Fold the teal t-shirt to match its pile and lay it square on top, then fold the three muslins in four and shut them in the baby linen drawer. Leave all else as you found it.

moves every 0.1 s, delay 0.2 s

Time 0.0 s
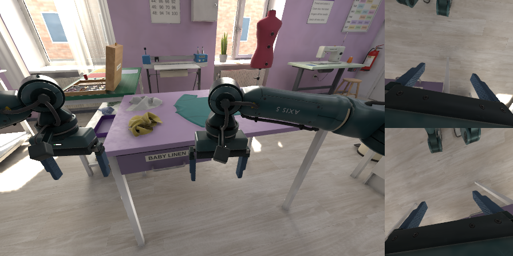C531 R511580321500600500400500492110e584534306 L425578322500600500400500491110e374540269 E495530

hold
R509500499 L496500497
R524500496 L491500491
R534500494 L487500487
R537500494 L486500486
R537500495 L485500487
R537500495 L485500487
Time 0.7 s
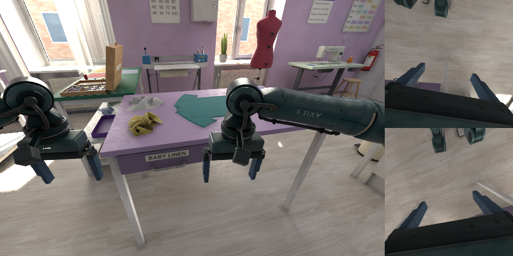C531 R521580319500600500400500492110e592535302 L421578318500600500400500491110e371540265 E495530

R536500494 L486500487
R536500494 L486500487
R537500494 L486500486
R538500495 L485500486
R536500495 L486500487
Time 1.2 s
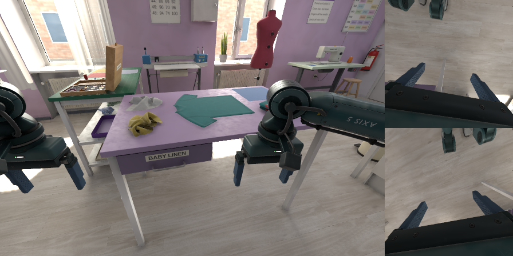C531 R540580317500600500400500492110e608537290 L414578311500600500400500491110e367541256 E495530

R536500495e521501470 L486500487
R537500494e520500468 L485500487
R536500494 L485500487
R536500494 L486500487
R537500495 L486500487
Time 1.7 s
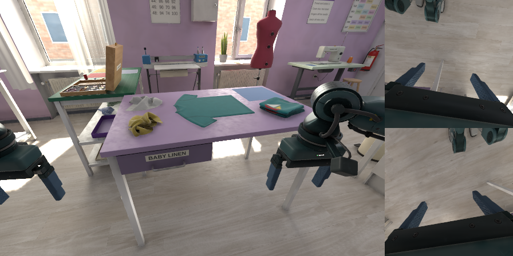C531 R559580314500600500400500492110e620539274 L406578304500600500400500491110e363542245 E495530

R538500495 L486500486
R537500495 L485500486
R536500494 L485500487
R536500494 L486500487
R528500495 L490500490
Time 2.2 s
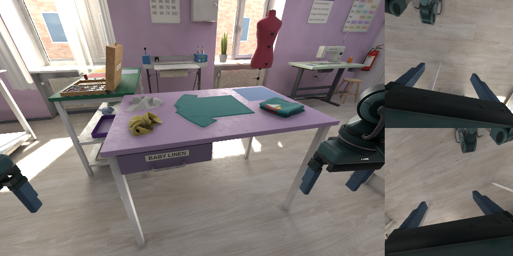C531 R578580311500600500400500492110e627541258 L399578297500600500400500491110e361542235 E495530

R513500498 L495500495
hold
hold
R500500500
R500499500 L500498500
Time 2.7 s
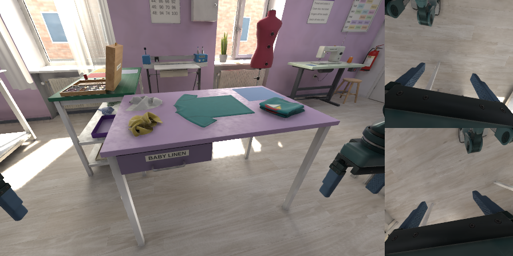C531 R588580310500600499400500492110e629542250 L395578294500600500400500491110e361542229 E495530

R500495500e500494500 L500494500e500494500
R500489500e500488500 L500489500e500487500
R500483500e500482500 L500483500e500481500
R500478500e500479500 L500479500e500479500
R500474500e500477501 L500474500e500478501
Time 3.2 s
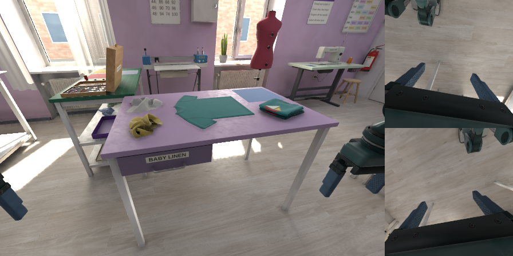C531 R588580310500600499400500492110e629543250 L395578294500600500400500491110e361543229 E495530

R500473500e500477501 L500473500e500477502
R500474500e500477501 L500474500e500477501
R500477500e500477500 L500477500e500478500
R500478500e500477500 L500478500e500477500
R500479500e500478500 L500479500e500477500
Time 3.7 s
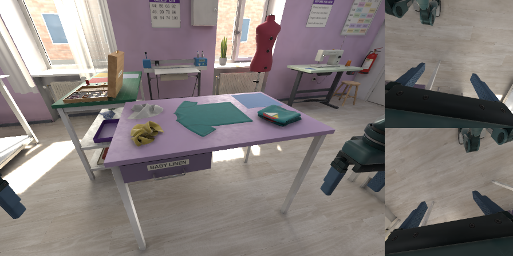C531 R588578310500600499400500492110e629542250 L395577294500600500400500491110e361542229 E495530

R500478500e500478500 L500478501e500477500
R500478500e500478500 L500478500e500478500
R500477500e500477500 L500478500e500478500
R500478500e500477500 L500478500e500478500
R500479500e500478500 L500479500e500478500
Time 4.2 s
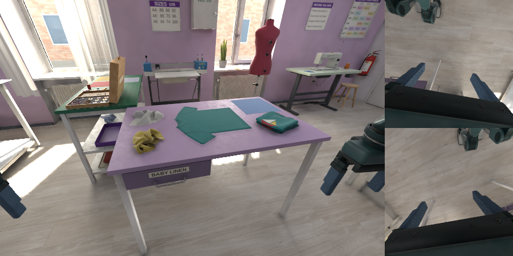C531 R588578310500600499400500492110e629543250 L395577294500600500400500491110e361543229 E495530

R500478500e500478500 L500478500e500478500
R500477500e500478500 L500477500e500478500
R500478500e500477500 L500478500e500477500
R500479500e500477500 L500478500e500477500
R500478500e500477499 L500478500e500477500
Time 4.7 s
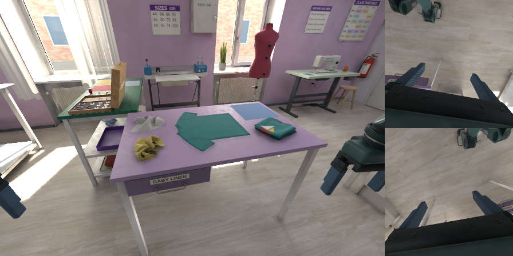C531 R588578310500600499400500492110e629543250 L395577294500600500400500491110e361543229 E495530

R500480500e500478499 L500481500e500477499
R500485500e500480498 L500486500e500480498
R500492500e500487499 L500491500e500487499
R500496500
hold
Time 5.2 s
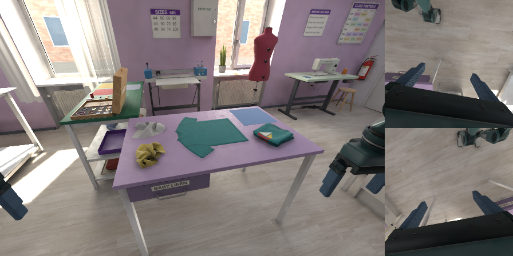C531 R588580310500600499400500492110e629543250 L395579294500600500400500491110e361543229 E495530

R500499500 L500499500
hold
hold
hold
B502498501
B506494501
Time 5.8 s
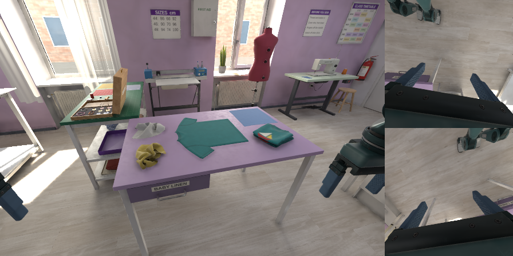C531 R588580310500600499400500492110e629542250 L395579294500600500400500491110e361542229 E495530

B511490502
B515486503
B518482505
B521479505
B525476506
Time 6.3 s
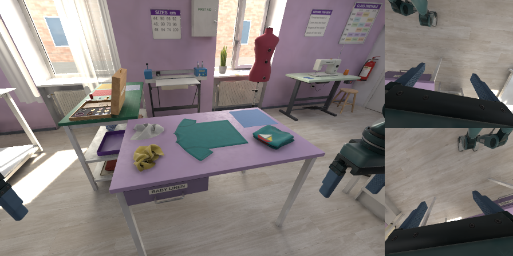C531 R588580310500600499400500492110e628542249 L395579294500600500400500491110e360542228 E495530

B528473506
B531470507
B533468508
B536466509
B538464509
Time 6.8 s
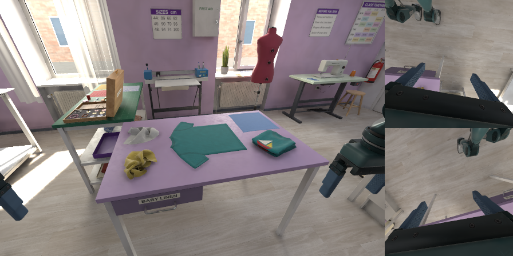C531 R588580310500600499400500492110e628542248 L395579294500600500400500491110e359542227 E495530

B540462509
B541461509
B542460510
B542460510
B542460510
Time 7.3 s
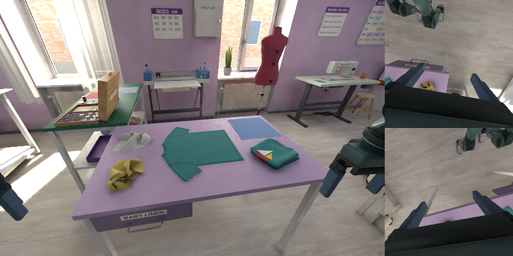C531 R588580310500600499400500492110e627542247 L395578294500600500400500491110e359542227 E495530

B541460510
B540461510
B540462509
B538463509
B536465508
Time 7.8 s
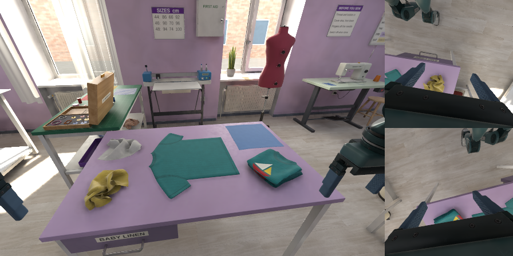C531 R588580310500600499400500492110e627542247 L395578294500600500400500491110e359542227 E495530

B534468508
B531470507
B529472507
B526475506
B522479505
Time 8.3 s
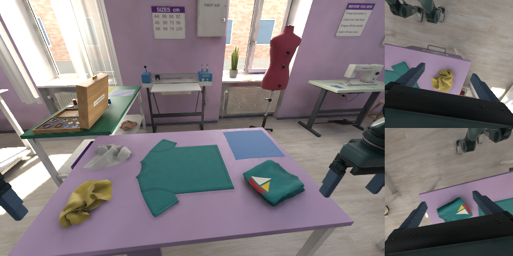C531 R588580310500600499400500492110e629542250 L395578294500600500400500491110e361542229 E495530

B519482505
B515485504
B511489503
B507493501
hold
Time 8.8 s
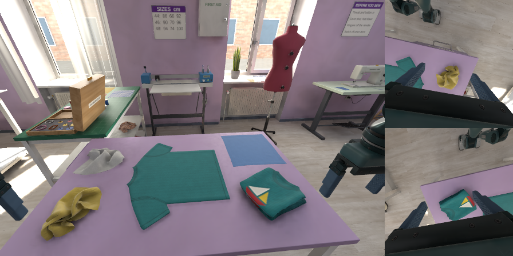C531 R587580310500600499400500492110e628542249 L395578294500600500400500491110e360542228 E495530

hold
hold
hold
hold
E500501
